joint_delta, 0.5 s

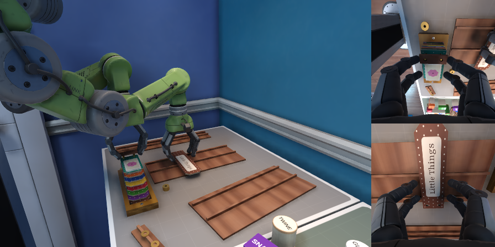R joints -40 12 28 59 136 125 -6, 447 112 35, 0 0 -100, -100 -5 0, 60, tips 18 -39 147, 18 37 146, -18 38 146, -18 -37 147. L joints -22 -56 58 108 144 131 -20, 269 70 98, 1 -21 -98, 100 4 0, 53, tips 18 34 146, 18 -34 147, -18 -32 146, -18 31 146. Torso joints 751. Base. Camera 241 -589 386, 30 90 -31, 94 -33 -5

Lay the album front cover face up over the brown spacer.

R501488524464523461522501t500500500i500501500m500501500r500499500 L499530453517500500501485t500498500i500505500m500502500r500498500 T497
